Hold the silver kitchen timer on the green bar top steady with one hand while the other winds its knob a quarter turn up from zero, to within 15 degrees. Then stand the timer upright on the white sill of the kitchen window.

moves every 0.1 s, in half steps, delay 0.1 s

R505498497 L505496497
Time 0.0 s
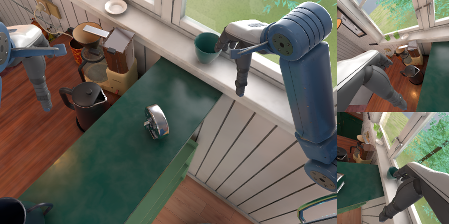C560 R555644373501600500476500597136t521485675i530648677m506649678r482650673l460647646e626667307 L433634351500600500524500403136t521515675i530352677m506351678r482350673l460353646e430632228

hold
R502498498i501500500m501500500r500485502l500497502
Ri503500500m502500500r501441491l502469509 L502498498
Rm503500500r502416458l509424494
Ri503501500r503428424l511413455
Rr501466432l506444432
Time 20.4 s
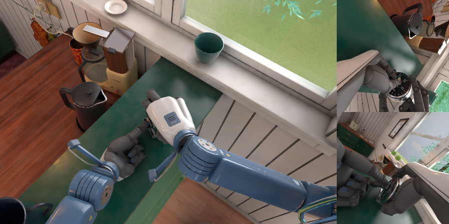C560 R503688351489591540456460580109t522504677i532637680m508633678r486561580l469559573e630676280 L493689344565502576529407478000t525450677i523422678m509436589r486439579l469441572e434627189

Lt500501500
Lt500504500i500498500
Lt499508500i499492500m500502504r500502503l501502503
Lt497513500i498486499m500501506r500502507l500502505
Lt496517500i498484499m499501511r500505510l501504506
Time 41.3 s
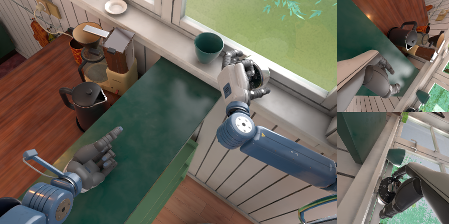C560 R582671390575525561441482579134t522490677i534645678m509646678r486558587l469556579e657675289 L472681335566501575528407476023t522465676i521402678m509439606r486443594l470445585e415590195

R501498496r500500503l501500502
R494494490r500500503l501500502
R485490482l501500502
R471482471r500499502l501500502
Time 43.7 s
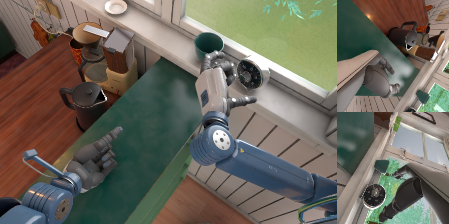C560 R562657373575525561441482579136t521484675i534647678m509649678r486557594l470555585e636676284 L472681335566501575528407476023t522465676i521402678m509439606r486443594l470445585e415590195

hold
hold
hold
hold
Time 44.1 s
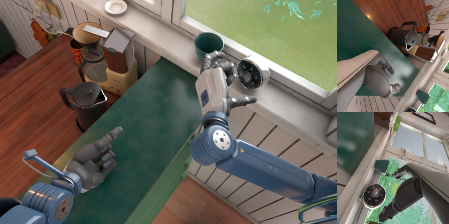C560 R562657373575525561441482579136t521484675i534647678m509649678r486557594l470555585e636676284 L472681335566501575528407476023t522465676i521402678m509439606r486443594l470445585e415590195

done
